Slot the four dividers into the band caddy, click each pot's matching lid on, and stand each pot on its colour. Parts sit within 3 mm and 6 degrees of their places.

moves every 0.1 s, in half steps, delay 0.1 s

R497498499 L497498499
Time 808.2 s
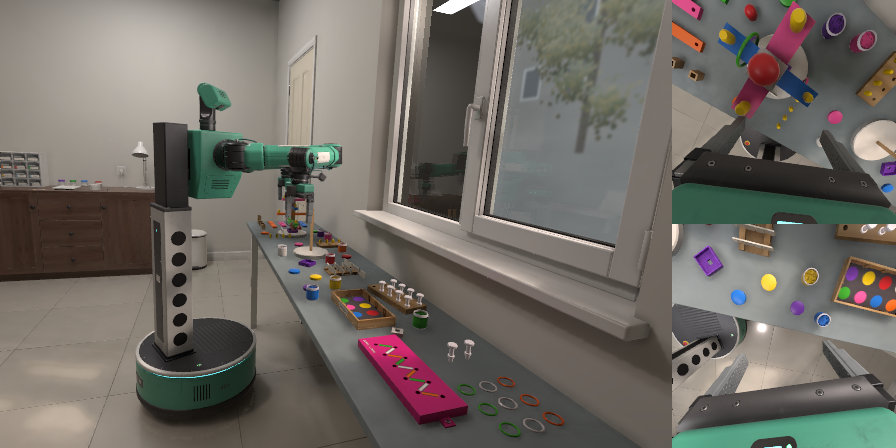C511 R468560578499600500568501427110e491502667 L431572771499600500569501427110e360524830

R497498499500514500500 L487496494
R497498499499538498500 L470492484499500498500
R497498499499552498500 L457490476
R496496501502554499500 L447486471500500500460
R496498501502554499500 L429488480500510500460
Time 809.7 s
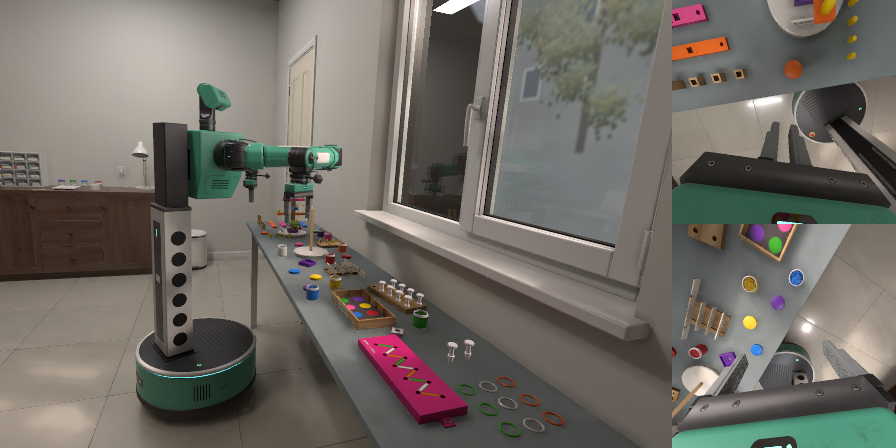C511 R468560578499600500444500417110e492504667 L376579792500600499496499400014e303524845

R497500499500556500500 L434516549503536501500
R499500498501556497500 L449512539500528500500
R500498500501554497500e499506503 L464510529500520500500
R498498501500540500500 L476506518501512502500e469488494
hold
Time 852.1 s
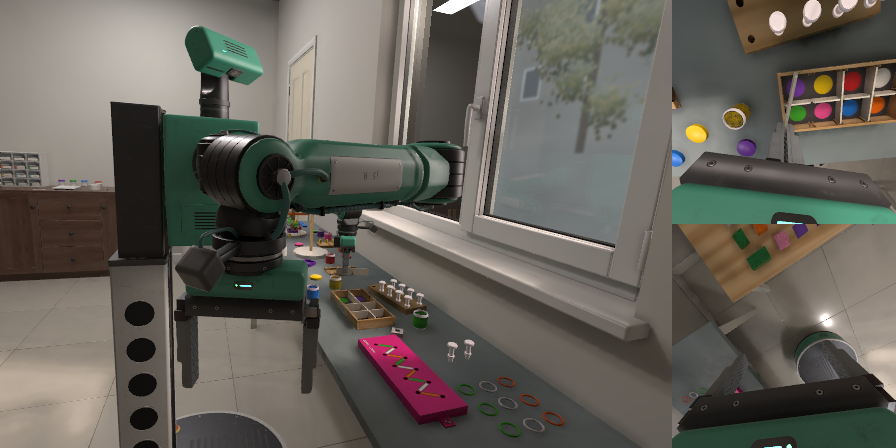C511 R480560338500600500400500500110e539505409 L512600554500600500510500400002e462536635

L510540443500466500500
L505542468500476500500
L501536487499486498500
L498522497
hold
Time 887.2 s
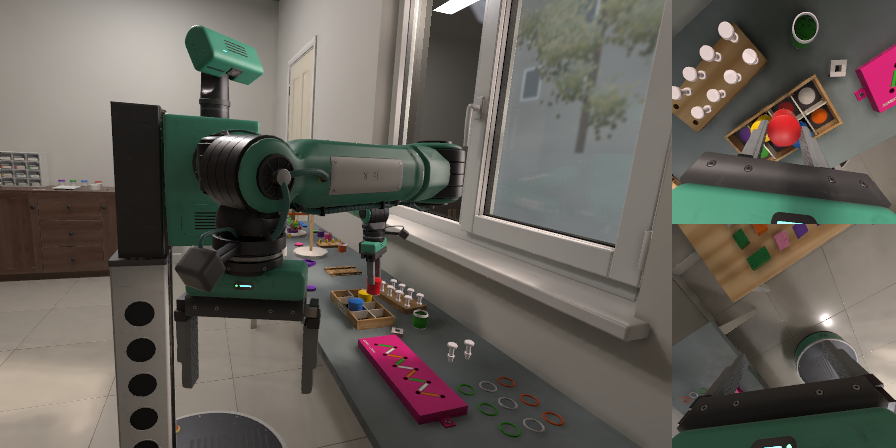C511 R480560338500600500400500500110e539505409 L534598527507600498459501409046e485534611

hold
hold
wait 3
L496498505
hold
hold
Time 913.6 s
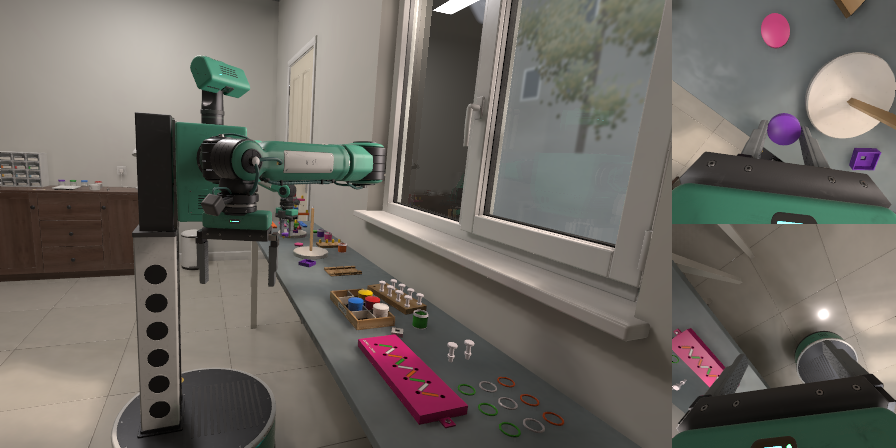C511 R457560414500600500400500498110e515505485 L441603701500600500580500440046e358516729

B500538501
B500528501
B500518501
B500508500
hold
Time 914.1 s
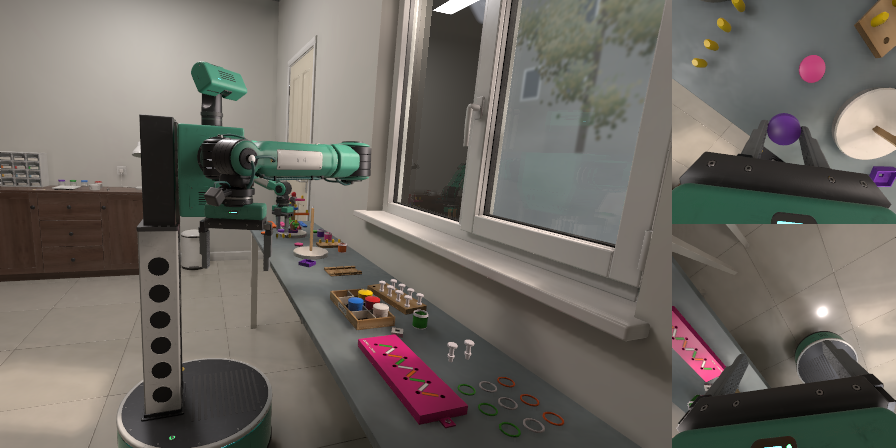C511 R452559432500600500400500498110e510505503 L433603719500600500581500441046e351516746

hold
hold
hold
L516500523500486500500
L536498543500468500500
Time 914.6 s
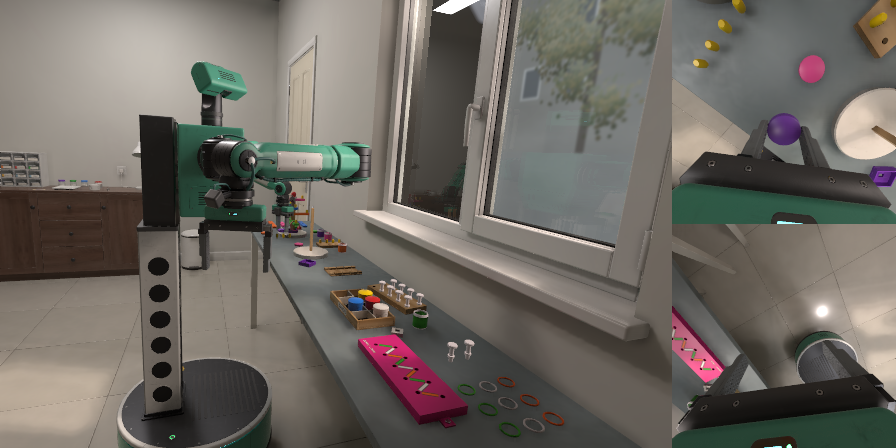C511 R452560431500600500400500498110e509505503 L434603719500600500580500441046e351516747

L555496564500454500500
L567496578500444500500
L572496586499438498500
L572496586499438498500
L570496586500438500500
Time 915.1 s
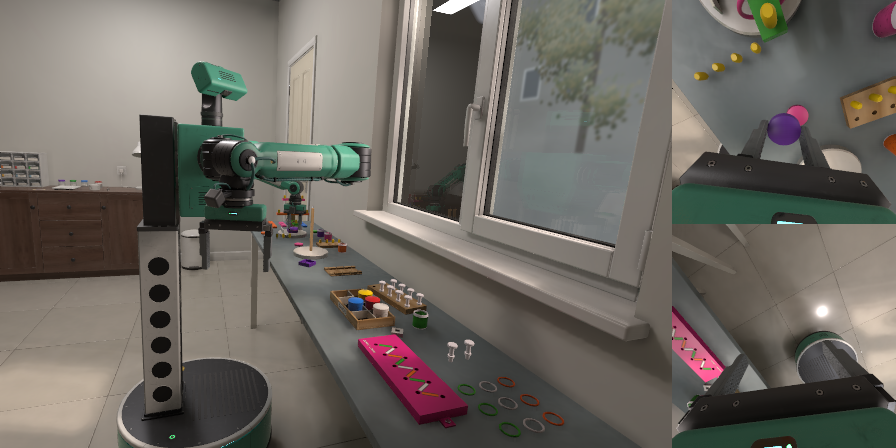C511 R452560431500600500400500498110e509505503 L450603737500600500598500482046e361519748

L572496586502438499500e572514500
L572498586502438499500e573512497
L569496589502438499500e578514494
L561498591502440499500
L552496593502444499500
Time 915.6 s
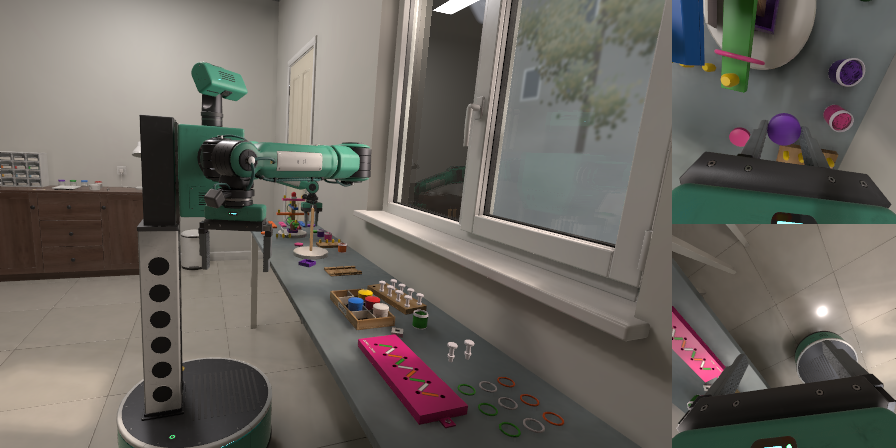C511 R452560431500600500400500498110e509505503 L470603761500600499591501541046e381524748

L529498586502464499500
L508498577502486499500
L497500567
L495502561
L502508549
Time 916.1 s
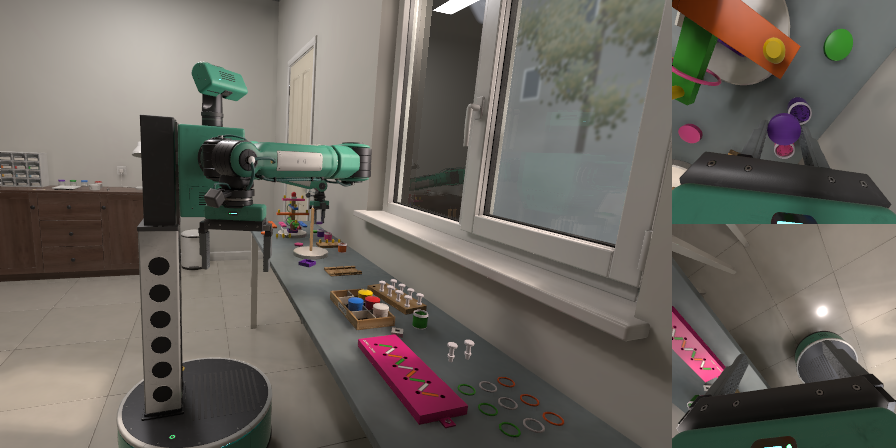C511 R452560431500600500400500498110e509505503 L477603784500600499576500565046e395527745

L506512537
L505510518
L501502504
hold
hold
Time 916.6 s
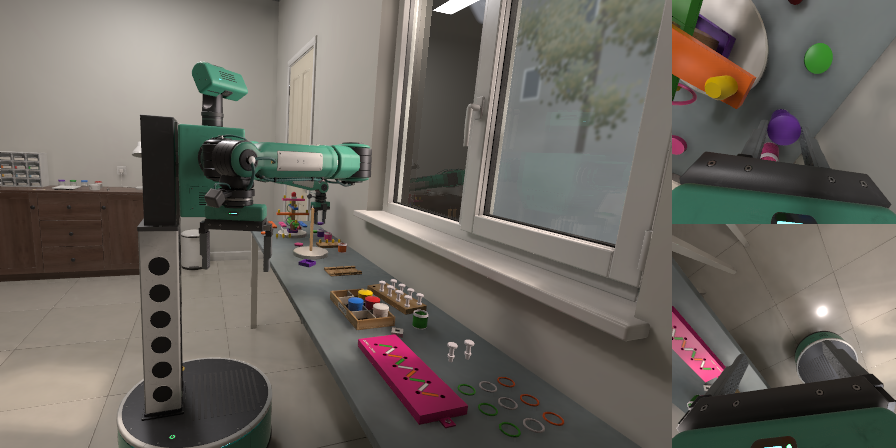C511 R452560431500600500400500498110e509505503 L478605792500600500576500565046e402529742

hold
hold
L509506484
L517516472
L513532477
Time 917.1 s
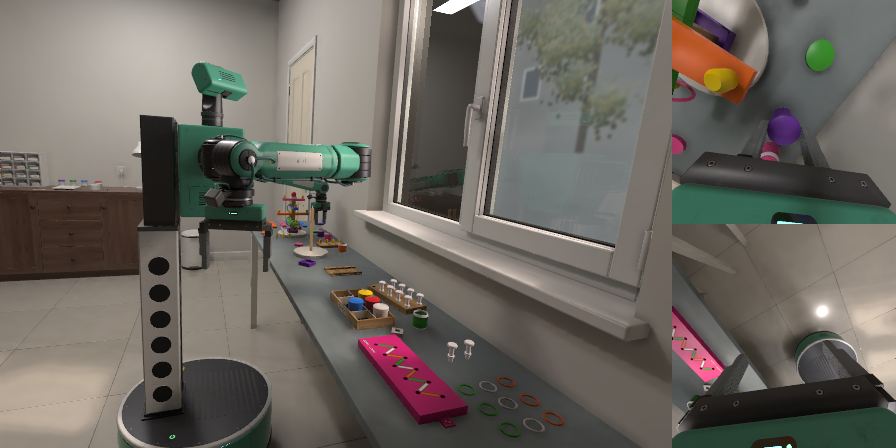C511 R452560431500600500400500498110e509505503 L480606790500600500576500564046e402529742

L503542491e524516489
L499536498
L497524499
L498522497
L497526499
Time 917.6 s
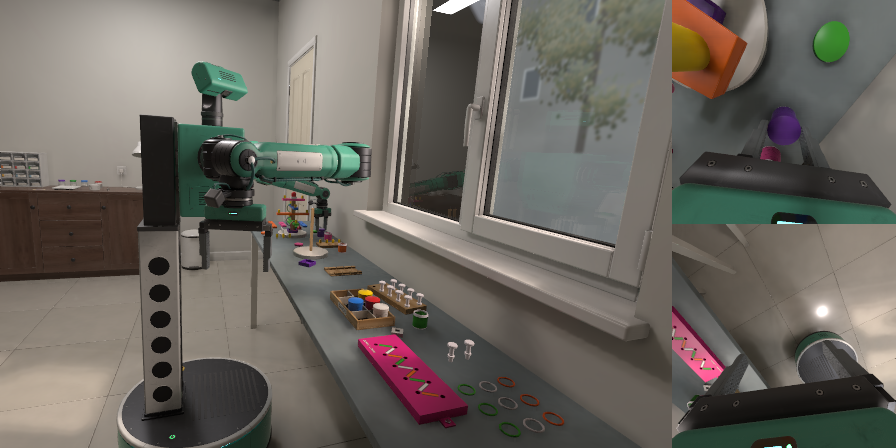C511 R452560431500600500400500498110e509505503 L481614789500600500576500565046e406532740

L497526499498500501500
L497526499
hold
hold
L496486498
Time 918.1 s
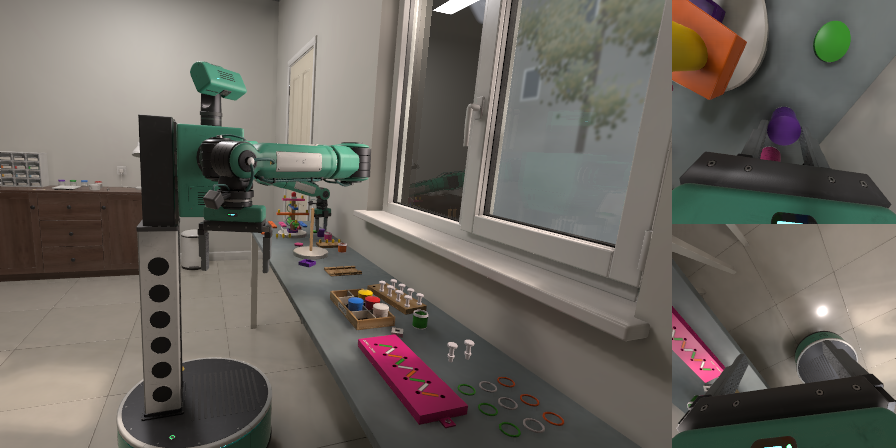C511 R452560431500600500400500498110e509505503 L481615789500600500576500565046e407533739

L498444494
L502404482
L504390456e468448521
L511412423500502500500
L520446397498504501500
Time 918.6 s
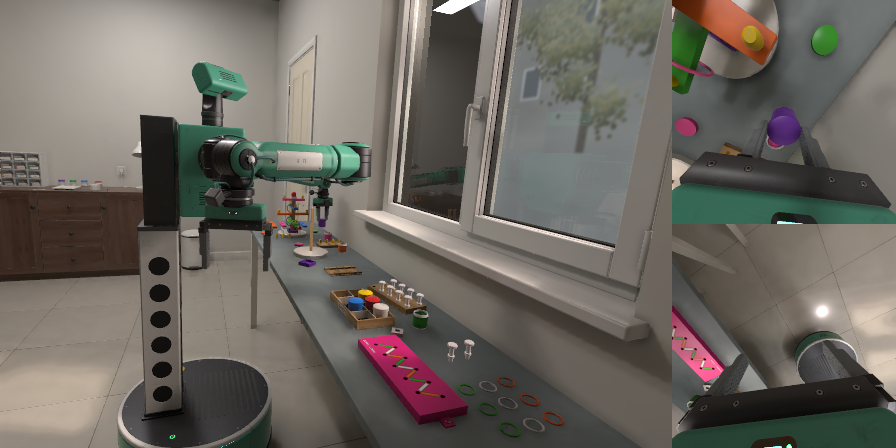C511 R452560431500600500400500498110e509505503 L482596782500600500576500565046e399525744

L528474383498508501500
L530488379500512500500
L526492377500514500500e512498497
L526492377497514499500
L527492378497512499500
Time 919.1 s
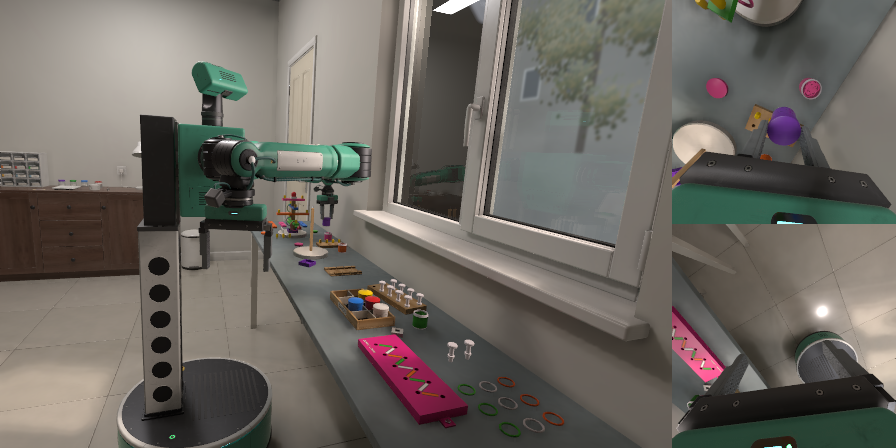C511 R452560431500600500400500498110e509505503 L490590749500600501582500557046e397522745

L529492377498512501500
L529492377500514500500e545504484
L525492380500514500500e548502482
L525492380500512500500e555504478
L525492380500512500500e557508474
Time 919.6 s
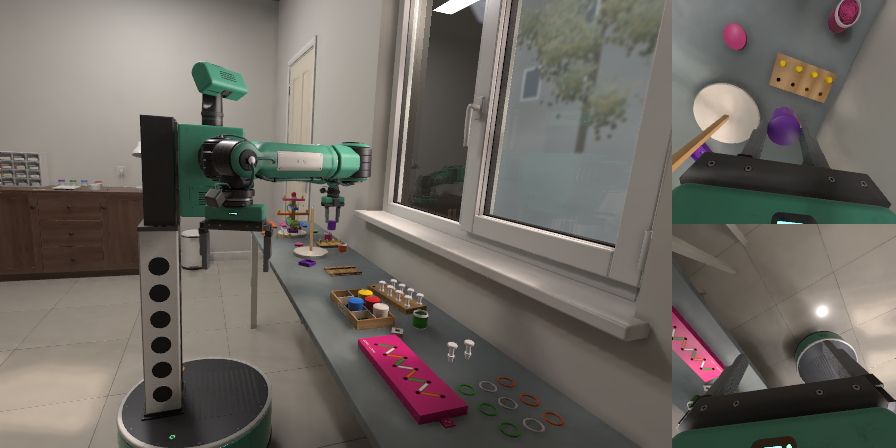C511 R452560431500600500400500498110e509505503 L498588716500600500589500546046e407523741

L521494377498514501500e559510470
L515496379498514501500e560508467
L510498378499512498500e560508464
L503500378499512498500e558512461
L491504376500514500500e557512459
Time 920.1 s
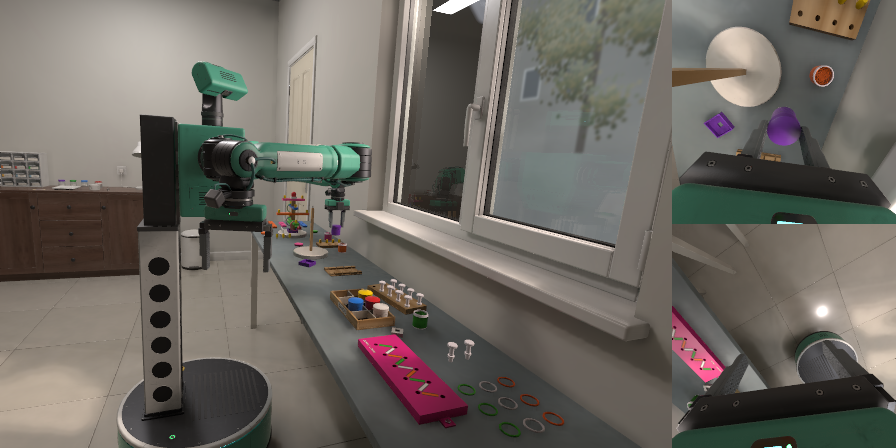C511 R452560431500600500400500498110e509505503 L503588681500600500594500535046e423525733

L484508379500512500500
L477510383500512500500
L470512387498512501500
L470512405497510499500
L475512420499510498500e533514463
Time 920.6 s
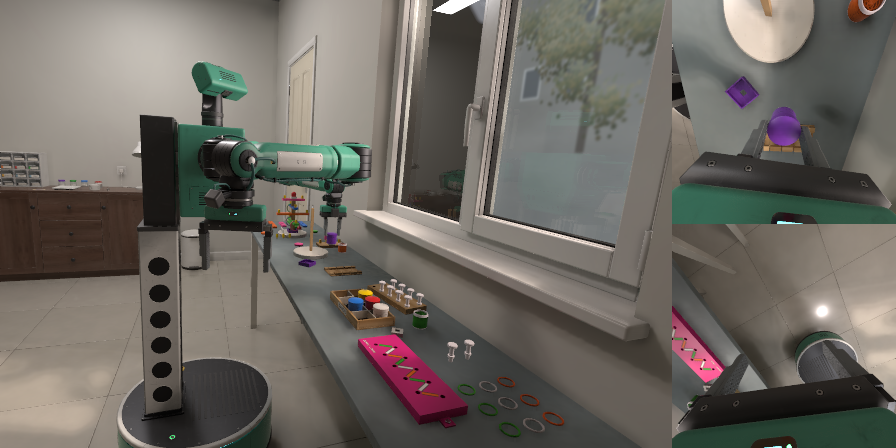C511 R452560431500600500400500498110e509505503 L497590649500600500597500523046e437530721

L483514442e528508469
L487514463500504500500
L491508482498502501500
hold
L498498501
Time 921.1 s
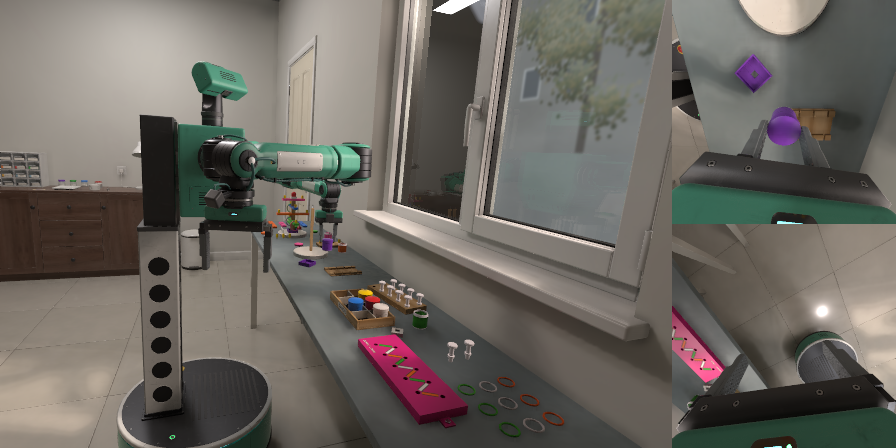C511 R452560431500600500400500498110e509505503 L494594637500600500598500519046e443533715

hold
hold
hold
L498498504
hold
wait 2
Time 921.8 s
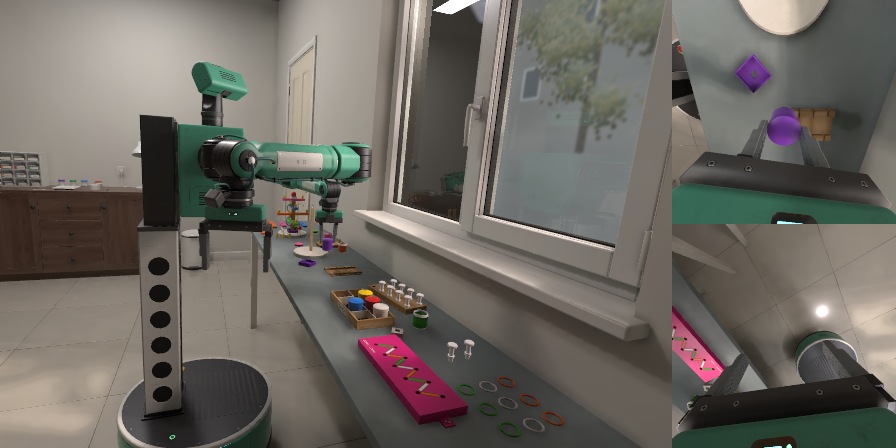C511 R452560431500600500400500498110e509505503 L494594637500600499598500519046e443533715

B500497500
B500490500
B500480500
B500470500
B500461500
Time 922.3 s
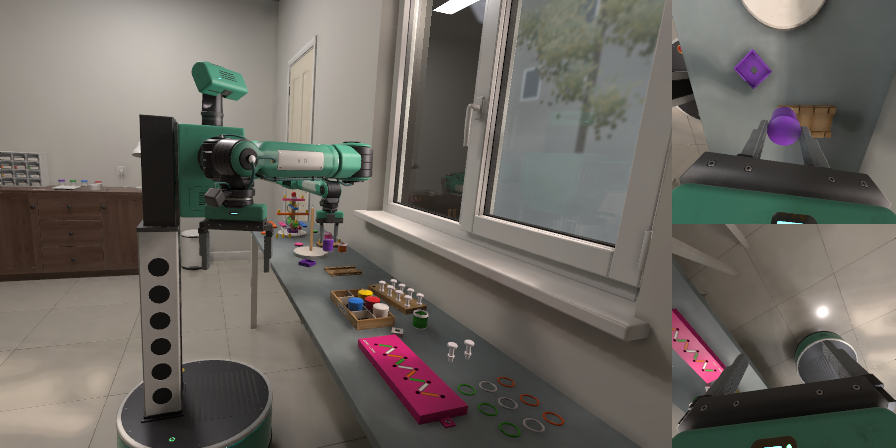C511 R453559428500600500400500498110e511505499 L495594634500600499598500519046e444533711

B499452500
B499446501
B500441501
B500437500
B500434500
